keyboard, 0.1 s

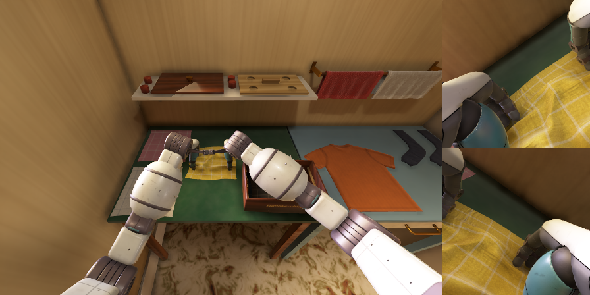R 42 663 558, 1 100 0, -1 0 100, 74, tips 21 13 153, 30 101 155, 5 115 154. L -136 663 559, -1 100 0, -1 0 -100, 64, tips 21 -15 153, 29 -99 154, 6 -100 154. Base. Head 0 46. Camera 683, 0 72 70, 100 0 0

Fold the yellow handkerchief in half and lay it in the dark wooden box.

R> x22 thumb 0 11 -1 index 0 -7 -1 middle 1 -4 0 L> x5 thumb 0 -2 0
